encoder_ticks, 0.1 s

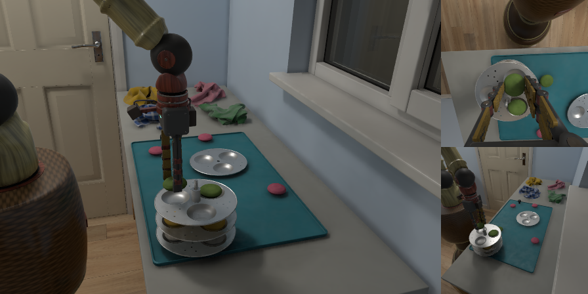R joints 36 -15 48 101 0 45 -24, 377 -248 172, 0 0 -100, 21 98 0, 46. Torso joints 181. Base. Camera 94 -964 617, 44 79 -43, 88 -48 3
2455,1880,2598,3199,2051,2563,1776,46,181,0,0,2048

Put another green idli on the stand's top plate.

2454,1882,2601,3198,2050,2557,1779,46,181,0,0,2048
